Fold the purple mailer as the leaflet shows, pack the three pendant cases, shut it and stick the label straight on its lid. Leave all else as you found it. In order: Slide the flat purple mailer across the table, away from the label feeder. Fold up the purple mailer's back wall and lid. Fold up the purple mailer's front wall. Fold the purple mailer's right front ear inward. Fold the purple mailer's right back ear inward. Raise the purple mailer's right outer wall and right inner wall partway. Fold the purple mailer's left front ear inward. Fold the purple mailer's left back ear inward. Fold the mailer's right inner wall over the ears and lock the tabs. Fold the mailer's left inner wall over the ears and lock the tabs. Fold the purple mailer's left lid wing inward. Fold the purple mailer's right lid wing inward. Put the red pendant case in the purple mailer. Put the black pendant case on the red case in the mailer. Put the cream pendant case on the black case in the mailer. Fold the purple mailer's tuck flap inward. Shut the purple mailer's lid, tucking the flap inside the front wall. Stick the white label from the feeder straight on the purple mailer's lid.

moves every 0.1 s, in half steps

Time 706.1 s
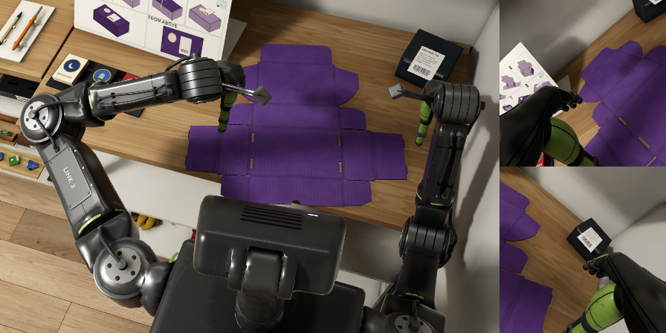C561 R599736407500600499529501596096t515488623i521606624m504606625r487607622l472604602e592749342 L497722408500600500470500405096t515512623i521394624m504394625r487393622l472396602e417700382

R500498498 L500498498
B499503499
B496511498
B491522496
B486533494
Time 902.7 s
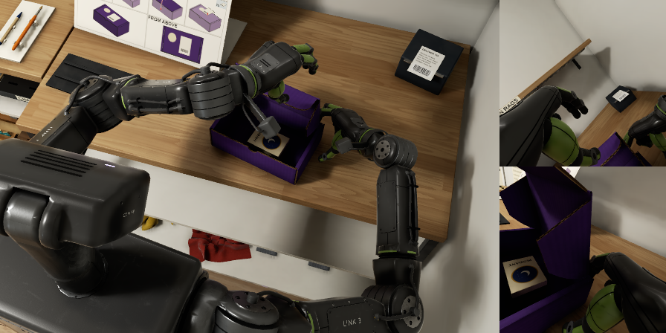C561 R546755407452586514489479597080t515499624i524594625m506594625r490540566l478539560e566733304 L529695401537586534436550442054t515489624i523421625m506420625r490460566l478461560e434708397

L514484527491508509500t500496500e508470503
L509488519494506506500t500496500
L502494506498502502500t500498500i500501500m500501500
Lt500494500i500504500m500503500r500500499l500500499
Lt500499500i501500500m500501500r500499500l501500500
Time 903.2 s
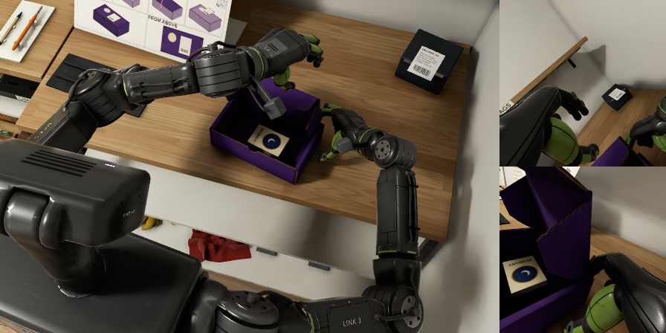C561 R546755407452586514489479597080t515499624i524594625m506594625r490540566l478539560e566733304 L531694404535589529432545442044t515483624i523424625m506424625r490460566l478461559e435703398

Lt500499500i500499500m500499500r500500501
Lr500500501
L498510502
L501540512
L501560512500502500500
L494556498
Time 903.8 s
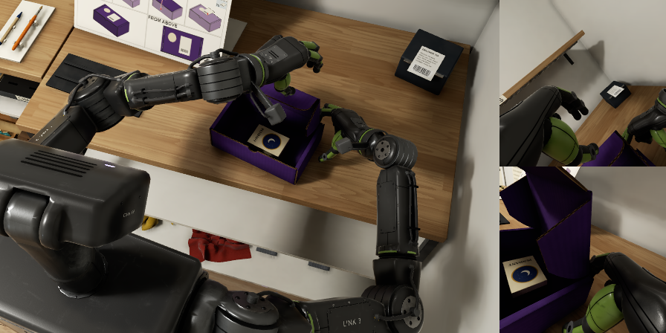C561 R546755407452586514489479597080t515499624i524594625m506594625r490540566l478539560e566733304 L532701406535589529432545443046t515484624i523423625m506422625r490460566l479461560e433709397

L489546483
L487542479
L487542481
L489544485e484526497
L491548489e484524497
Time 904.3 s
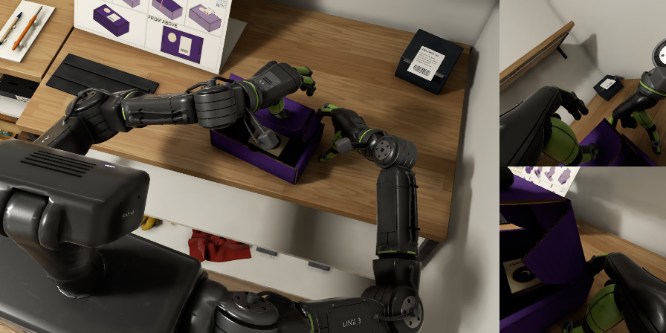C561 R546755407452586514489479597080t515499624i524594625m506594625r490540566l478539560e566733304 L529714401535589529432545443046t515483624i523423625m506422625r490460566l479461560e429717396

L493548491
L493550491t499501500
L492550493
L492550493
L493548491
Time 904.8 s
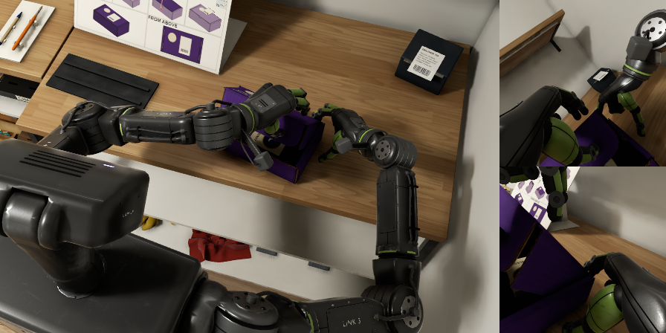C561 R546755407452586514490479597080t515499624i524595625m506594625r490540566l478539560e566733304 L528727399535589529432545443047t515485624i523423625m506422625r490460566l479461560e425725394

L493540489
L494522494t499499500
Ri500498500
Lt499498500i500501500
hold
Ri500498501 L498504502i501502500
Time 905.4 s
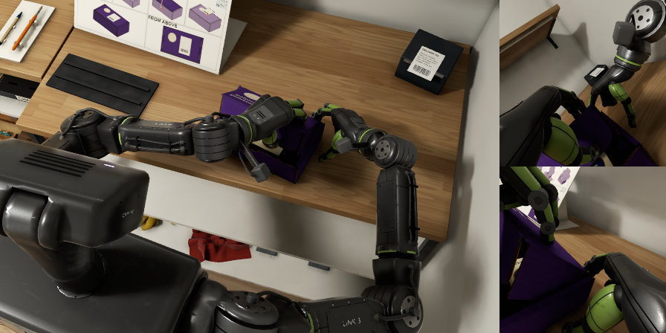C561 R546755407452586514490479597080t515499624i524595625m506594625r490540566l478539560e566733304 L527732397535589529432545443048t515485624i523422625m506422625r490460566l479461560e424729393

L498516502502498500500t499497500
L498526500502496500500
L496528496e494512496
L494522494t500496500e494508498
L496514498i499502500m500501499
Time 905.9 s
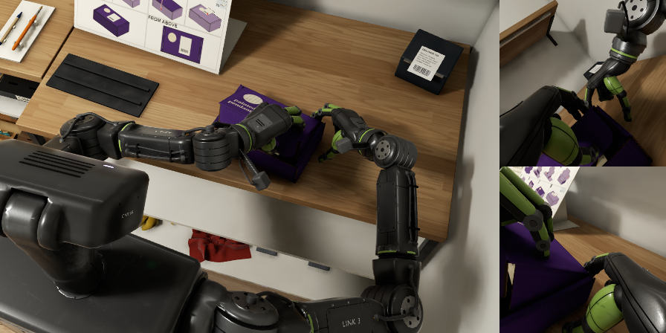C561 R546755407452586514490479597080t515499624i523595626m506594625r490540566l478539560e566733304 L526737396535589530433546442050t514487625i524422625m506422625r490460566l479461560e423731392

Ri501497500 Lt501491499i499504500m500503499r500500498l500500498
Lr500500497
Ri501497500 Lm500503500l500500497
Lt500492499r500500497
L498502502498500502500t500493499m500502500
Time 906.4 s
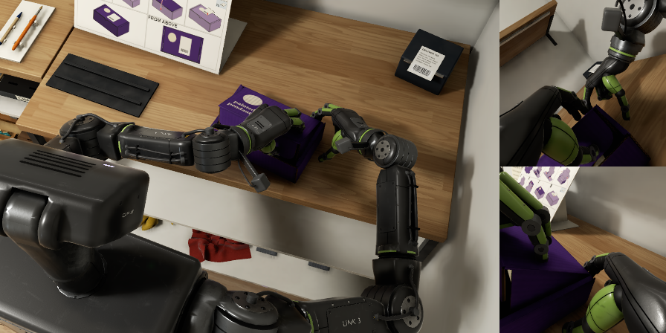C561 R546755407452586514490479597080t515499624i523595625m506594625r490540566l478539560e566733304 L526738396535589530433546442047t515485624i524422625m506424625r490460563l479461557e422731392

Ri501496501 L494502502491500509500t500497500i500501500m500501500r500500499
L490504501483500521500t500501500i500499500m500499500r500500502l500500501
L490506501478502527500t499502500r500500502
L490506501478502529500
L492510497478502529500t499503500i500498500m500499500
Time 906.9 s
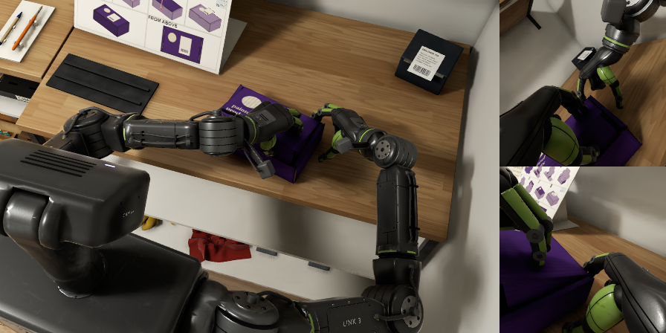C561 R546755407452586514490479597079t515499624i524593626m506594625r490540566l478539560e566733304 L524739396519597516426525438050t515486624i524421625m506422625r490460564l479461557e426727393

L496510498478500527500t500502500
L498514500478500527500i500498500m500499500
L500516500478500527500e530466502
L500510500485500517500e520472503
R500496500 L498500500493500508500e510484503
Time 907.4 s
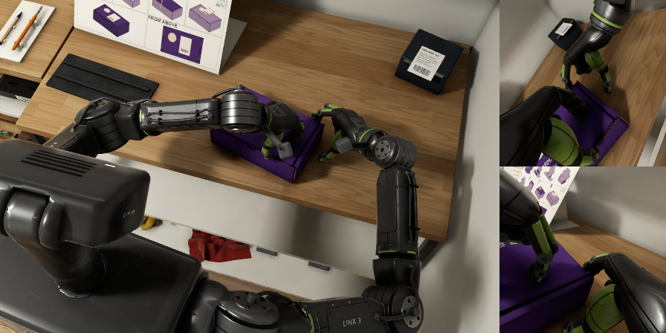C561 R546755407452586514490479597079t515499624i524593626m506594625r490540566l478539560e566733304 L523743395497600497423496436054t515488624i524419625m506421625r490460564l479461557e433720393

R522484504500504498500i499499499 L496472502498502502500e503476508
R552466508502512494500t500497500i499503499m500503500 L493442508500504498500t500497500i499503500m500501500r500500502l500500502e505458514
R562452500505520488500t500496500i499506499m500504500 L489440519502508498500t500495500i499502500
R555448486507528484500t500498500i500504500m500502500 L484464527502512498500t500497500i500502500m500502500
R551448490507532482500t500497500i500505500m500504500 L480484535500514498500t500498500i500501500m500501500
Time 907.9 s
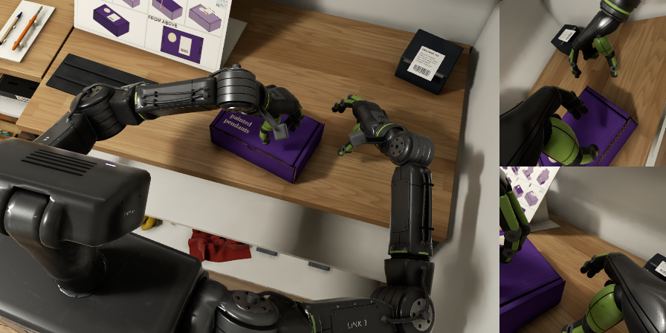C561 R558747407461589522502476597086t515496624i523597625m506597625r490540566l478539560e569728301 L522734399496600497420495440049t515485624i523420625m506422625r490460566l478461559e432713396

R554450504507532482500m500503500 L477492539500514498500t500494499i500504500m500503500r500499499l501500499
R558458524507532482500t500496500i500504500m500504500 L477496541502514498500t500496500i500505500m500504500r500500501l501500500
R565462541507534480500 L479498541502516496500t500496500i500505500m500504500r500500501
R567466551507534480500t500497500i500503500m500503500 L479498541500516496500t500497500i500505500m500504500l500500501
R567466553507532480500t500498499m500503500 L477496539500516498500t500496500i500505500m500504500
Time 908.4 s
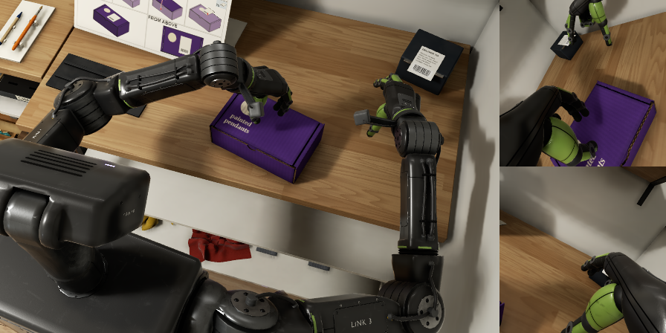C561 R577736416486592537527467591095t515491624i524602625m506602625r490540566l478539560e571723304 L516733410498600498412498453038t515480624i524427625m506427625r490460566l479461559e424714400

R567466553507532480500t500498499i500502500m500503500 L477496537502516498500i500505500m500504500
R567464553509534481500t501498499i500502499m500503500 L477496539502516498500t500497500i500505500m500504500
R564466555509534481500 L477496539502516498500t500496500i500505500m500504500
R565468553507532480500t500499500 L477496539500516498500i500505500m500504500
R542478535505522486500t500499500m500501500 L477496541500516498500t500496500i500505500m500504500
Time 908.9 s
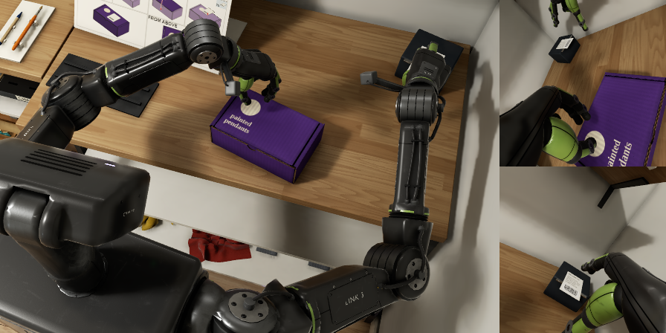C561 R596727431514589544546455577096t515489623i523602626m506606625r490540566l478539560e567720320 L511732421499600499406499467026t515474624i524435625m506433625r490460566l479461560e418713401

R513490513 L479496539502516498500t500496500m500504500
R500498500 L484496523502510498500t500496500
Lt500499500i500501500m501500500
Lt500495498i500503499m500502499r500500498l500500499
Lt500499500i500501500m500500501r499500500l500500499
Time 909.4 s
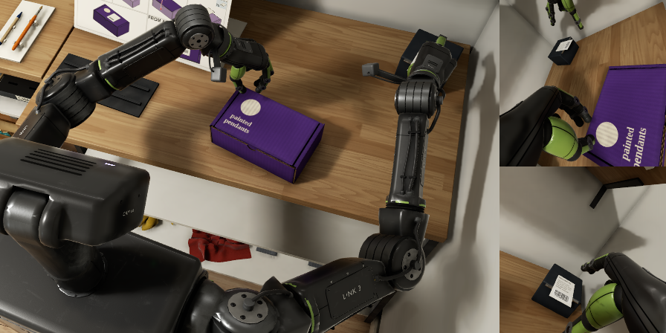C561 R599726433518588544547453574096t515488623i523601626m506606625r490540566l478539560e566720322 L508732426500600500403500474015t516468623i524439625m506437624r490460565l479461559e416712402

Lt500496499i500502499m500502499r500500499
Ri500504498m500496500 Lt500493499i499503499m500503499r500500497l500500498
Ri497504498m498476497 Lt500490498i499504499m500505499l501500497
Ri494504498m498449480 Lt500493498m500503499r500500497l501499497
Ri493504498m500445456 Lt500495499m500503500r500500497l501499497
Rm502466457 Lm500502499r500500497
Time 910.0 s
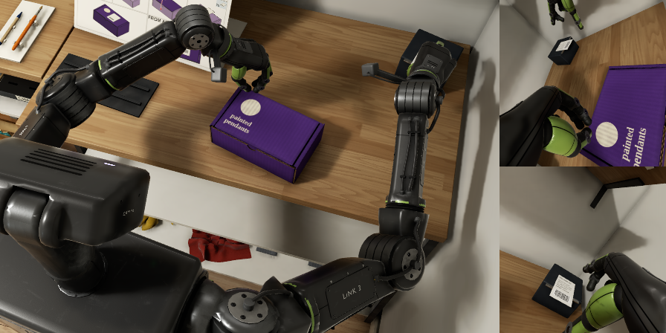C561 R599726433518588544547453574076t515488623i518601625m505556605r490540566l478539560e566720322 L508732426500600500403500474002t516459622i523443624m506442623r490460562l479460556e416712402

Rm502488473 Lr500500497l500500498
Lr500499497l500500498
Rm500499495 Ll500500498
Lr500499498l500499498
Lt499511503i501494502m500494503r500500508l500501507
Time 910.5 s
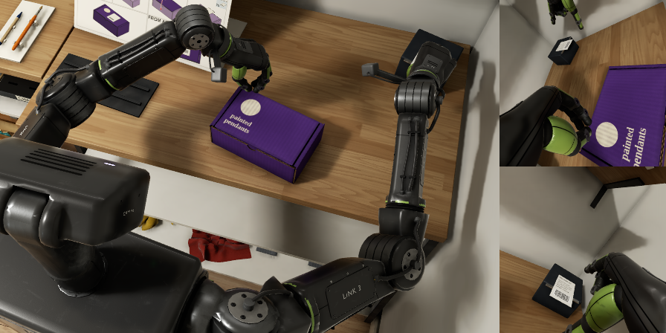C561 R599726433518588544547453574070t515488623i516602625m506544575r490540566l478539560e566720322 L508732426500600500403500474000t516458622i523443624m506443623r490459558l479460552e416712402

L496498500
hold
Li500499500m500499500
Rt500502501i500501500
R498502500504500496500
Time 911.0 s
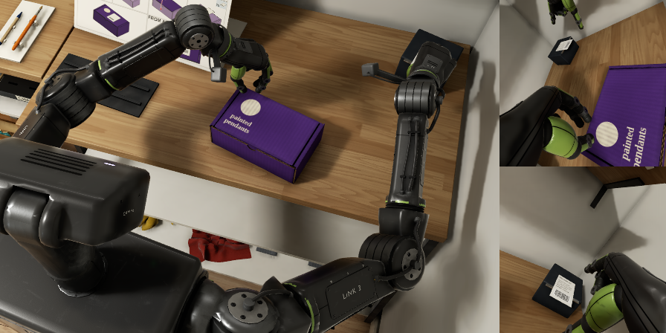C561 R599726433518588544547453574070t515488623i516602625m506544575r490540566l478539560e566720322 L508732426500600500403500474016t515468625i523438626m506438625r490459566l479461560e416712402

R500510502511500493500t500505501i499499500
R502516502513500491500t500508502i500494501m500500499r500500499l500500499
R502516502515500491500t500504501i500497501r500501500
R500514502515500491500t500505502i500494502r500500499
R498516504513500491500t500499500i500499500r500500501l501500500
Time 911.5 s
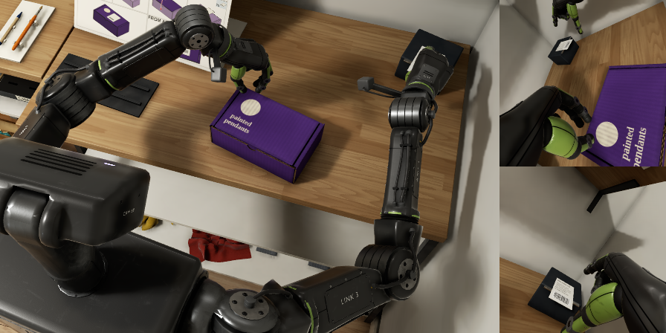C561 R600730434524581554543441568061t515495625i515599626m506544574r490540566l478539559e564726319 L508732426500600500403500474016t515468625i523438626m506438625r490459566l479461560e416712402

R500516504513500491500t500501499i500498499m500500501
R500516502515500491500i500500499
R500516502515500491500t500502499i500498499
R500516502513500491500t500504500i500495500
R500514504513500491500t500505500i500495500
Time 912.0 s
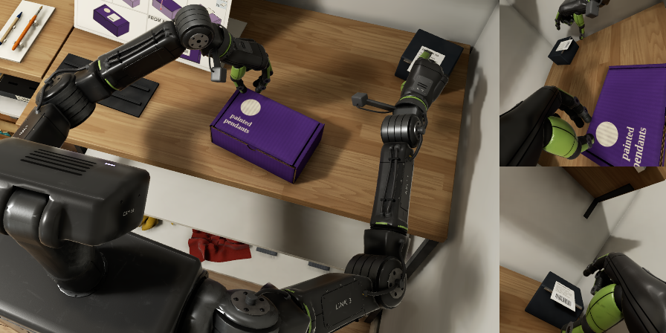C561 R601735436530571564538430560056t515498624i515594625m506544575r490540567l479539559e560733317 L508732426500600500403500474016t515468625i523438626m506438625r490459566l479461560e416712402

R502514502515500491500t500505500i500494500r500500499
R500516502515500491500t500505500
R500518502513502491500t500505500i500495500
R500514504515502491500t500505500
R500514504515500491500t500505500i500495500
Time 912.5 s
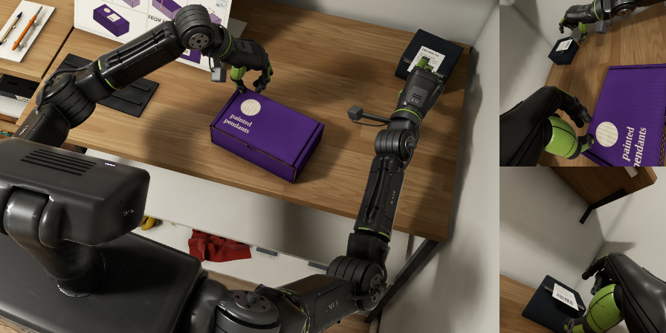C561 R602740437535559572532420550044t515506624i515586625m506544575r490540566l479539559e552742319 L508732426500600500403500474016t515468625i523438626m506438625r490459566l479461560e416712402

R502516502513500491500t500504500
R502516502513500491500t500504500i500495500
R502516504513500491500t500504500
R502512506511500493500t500504500i500495500
R501508508506500494500t500504500
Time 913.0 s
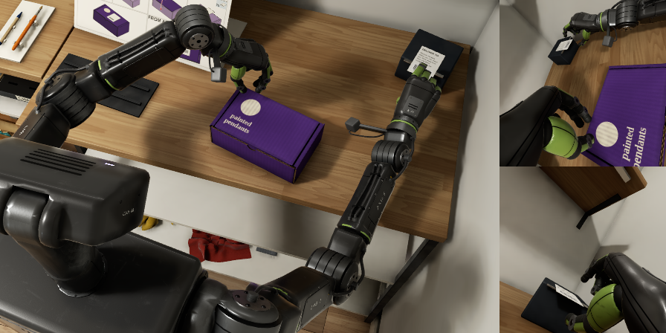C561 R603744439539548579526412541035t515512624i515580625m506544575r490540566l479539559e543746325 L508732426500600500403500474016t515468625i523438626m506438625r490459566l479461560e416712402

R505504510t500504500i500495500
R507500511t500504500
R507498513t500504500i500495500
R505500512t500504500
R505498512t500504500i500495500
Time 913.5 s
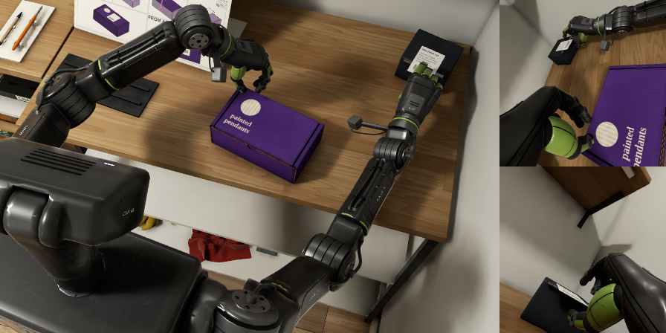C561 R605746442540547579525412540026t515517624i516573625m506544575r490540566l479539559e542742330 L508732426500600500403500474016t515468625i523438626m506438625r490459566l479461560e416712402

R507498513t500504500
R507498511t500504500i500495500
R507500511t500504500i500496500
R505500512t500504500
R501498508t499505500i499498500
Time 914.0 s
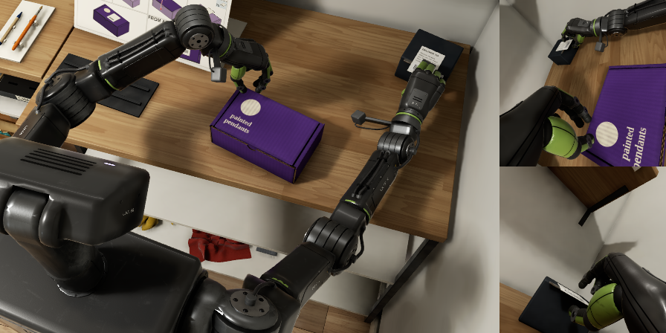C561 R608747446540547579525412540017t515523624i516567625m506544575r490540566l479539559e542736336 L508732426500600500403500474016t515468625i523438626m506438625r490459566l479461560e416712402

Rt500503499i500497499m500500499
Rt501509498i501490498m500500497r500500498l500501499
Rt500502500i500498500m500499500r499500500l500500501
Rt501511498i501490498m500500499r500500499l500500499
Rt499501501i499499501m500500502r500500501l500500501
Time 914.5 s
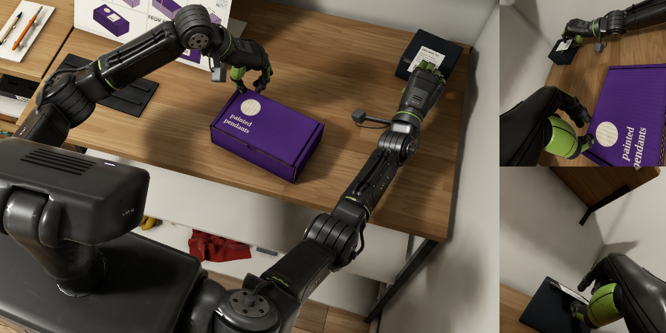C561 R608747447540547579525412540006t516531624i516561625m506543573r490540565l479539559e542735337 L508732426500600500403500474016t515468625i523438626m506438625r490459566l479461560e416712402

Rt500501501i500498501m500500501
Rt499500501i499500501
Rt500503500i501496500
Rt500505500i501495500
Rt500504500
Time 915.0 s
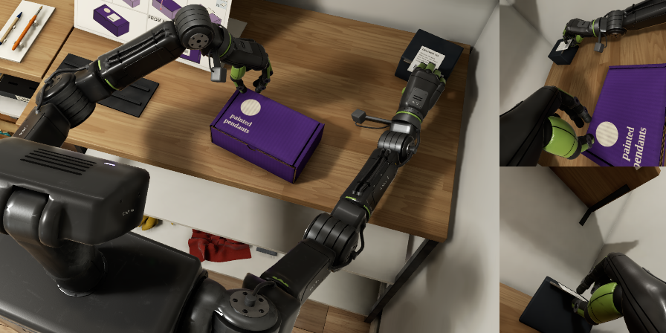C561 R608747447540547579525412540000t515535624i516556625m506543574r490540566l479539560e543735337 L508732426500600500403500474016t515468625i523438626m506438625r490459566l479461560e416712402

Rt500504500i500496500
Rt500504500i500496500
Rt500504500
R496494498t500504500i500500499
R496494496t500504499i501494498
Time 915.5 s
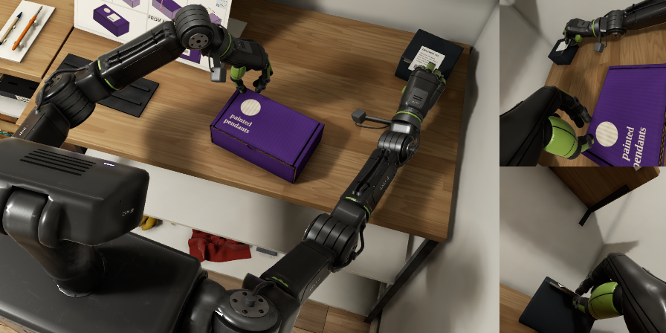C561 R608746446540547579525412540000t515539625i516553626m506543574r490540566l479539560e542736337 L508732426500600500403500474016t515468625i523438626m506438625r490459566l479461560e416712402

R496494496t502518493i504480492m500500498r500500498l500500498
R494494494t504530485i506470484m500500497r500500497
R493494491t505536480i508466479m500500497l501500497
R493492491m500500497r500500497
R494492494t504534482i508465478m500500497r500500497l501501498
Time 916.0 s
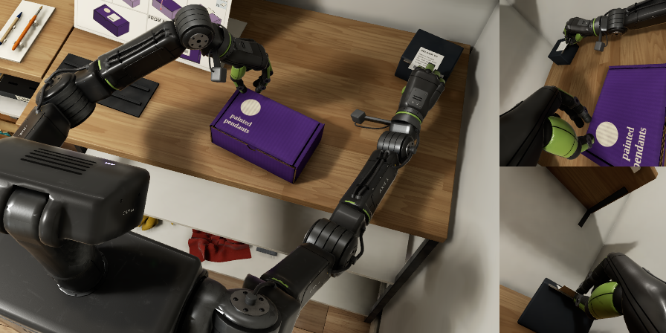C561 R607745446540547579525412540000t515542623i517551625m506543571r490540563l479539557e542738335 L508732426500600500403500474016t515468625i523438626m506438625r490459566l479461560e416712402

R494492494m500500497l501501498
R493488489t505533482m500500497r500500497l500500498
R491482485m500500497l500500498
R485476479
R480470473m500500497r500501498l500501498
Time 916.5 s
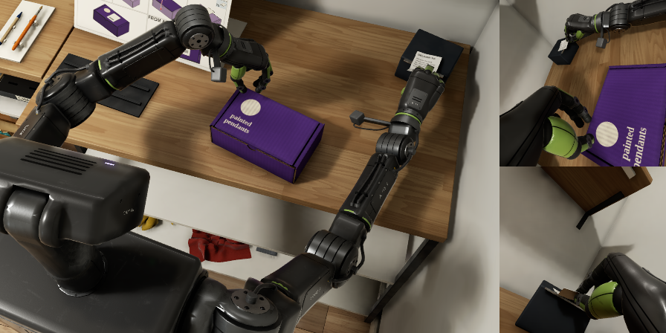C561 R605742442540547579525412540000t514542623i517551625m506543566r490540559l479540554e543742330 L508732426500600500403500474016t515468625i523438626m506438625r490459566l479461560e416712402

R476462464
R473454458
R463450449m500501498r500501498l500501498
R454450439e521520429
R438462442e509524434
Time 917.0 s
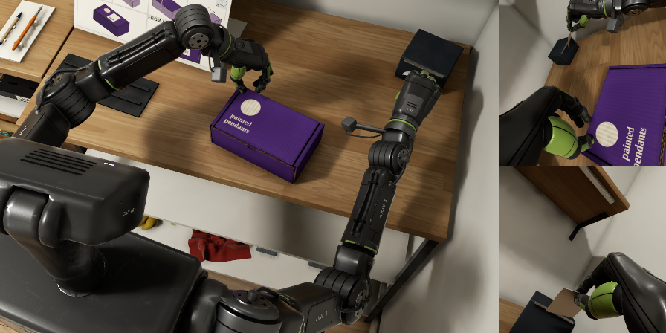C561 R597731430540547579525412540000t514542623i517551625m506544563r490541556l478542551e548749313 L508732426500600500403500474016t515468625i523438626m506438625r490459566l479461560e416712402

R421474450r499502499e488530449
R407486459e466538464 L498498500
R398492469e452540475
R396498475
R394498475
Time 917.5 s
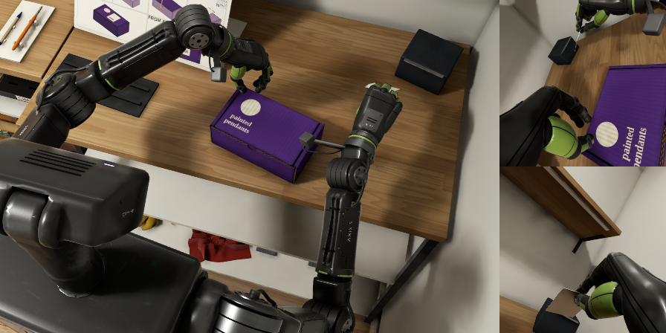C561 R573728419540547579525412540000t514542623i517551625m506545563r490543556l478542551e538759303 L508732426500600500403500474016t515468625i523438626m506438625r490459566l479461560e416712402

R394500473500498500500
R396500473
R394500473e439524484
R394500473e461516481
R396500475e483508481
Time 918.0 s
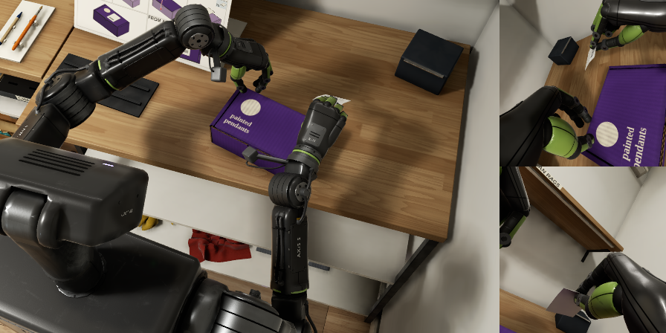C561 R544728411539547579525412540000t514542623i517551625m506545563r490543556l478542551e522766297 L508732426500600500403500474016t515468625i523438626m506438625r490459566l479461560e416712402

R396500475e487506485
R396498473500498500500t507532482e487504491
R398500473e492502497
R431500481e502500502
R474498492
